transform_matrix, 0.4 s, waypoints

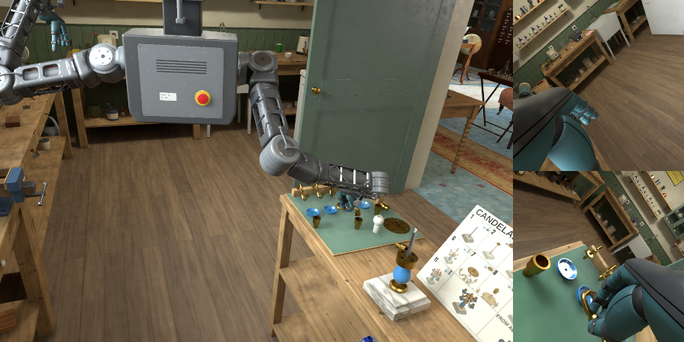R -55 -602 102, 27 -19 -95, 86 50 14, 4, tips 15 38 124, 23 59 125, 5 55 124, -10 43 56. L 325 501 572, 0 0 -100, -100 0 0, 96, tips 15 12 123, 21 -106 124, 4 -106 125, -13 -107 122. Base. Camera -1243 -124 861, 88 -9 -46, -7 -100 6
right matrix: -0.442 0.856 0.266 -0.055 0.848 0.496 -0.186 -0.602 -0.291 0.144 -0.946 0.102; gripper: 0.004; thumb: 0.015 0.038 0.124; index: 0.023 0.059 0.125; middle: 0.005 0.055 0.124; ring: -0.010 0.043 0.056
left matrix: -0.001 -1.000 0.000 0.325 -1.000 0.001 0.000 0.501 0.000 0.000 -1.000 0.572; gripper: 0.096; thumb: 0.015 0.012 0.123; index: 0.021 -0.106 0.124; middle: 0.004 -0.106 0.125; ring: -0.013 -0.107 0.122
base: 0.000 0.000 0.000

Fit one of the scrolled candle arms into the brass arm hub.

right matrix: -0.505 0.809 0.299 -0.104 0.803 0.568 -0.181 -0.585 -0.317 0.149 -0.937 0.041; gripper: 0.000; thumb: 0.018 0.059 0.116; index: 0.021 0.046 0.120; middle: 0.005 0.046 0.120
left matrix: 0.000 -1.000 0.000 0.325 -1.000 0.000 0.001 0.501 -0.001 0.000 -1.000 0.572
